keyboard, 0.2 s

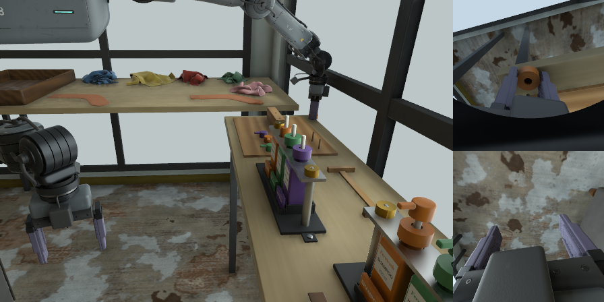R -297 413 471, 0 100 0, -93 0 -37, 94. L 346 348 1159, 0 100 0, -34 0 -94, 35. Base. Camera 1163, 0 40 92, 100 -1 0

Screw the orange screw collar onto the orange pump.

L> r1 x7
